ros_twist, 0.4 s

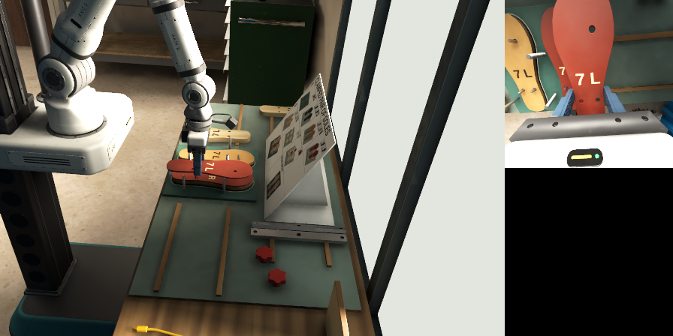R 423 -79 110, -1 -1 -100, 2 -100 1, 55. Base. Camera 578 -1077 811, -1 82 -57, 100 5 6

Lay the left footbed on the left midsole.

twist: {linear: {x: 0.000, y: 0.221, z: -0.001}, angular: {x: 0.00, y: 0.00, z: 0.00}}
gripper: {position: 0.047}
cmd_vel: {linear: {x: 0.000, y: 0.000}, angular: {z: 0.000}}
